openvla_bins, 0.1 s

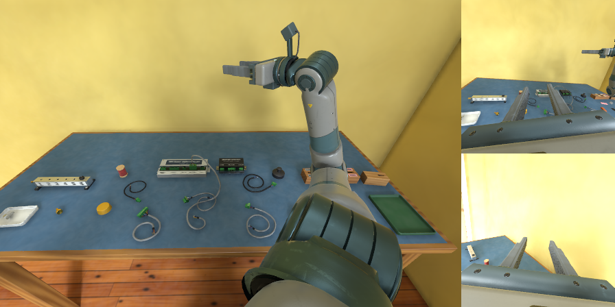R 14 -266 582, -66 -35 66, 74 -42 52, 59. L -487 123 330, 25 -50 83, 93 -11 -35, 48. Camera 597, 1 -80 -59

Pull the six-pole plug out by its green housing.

120 137 136 122 130 116 96 141 125 140 128 129 137 96
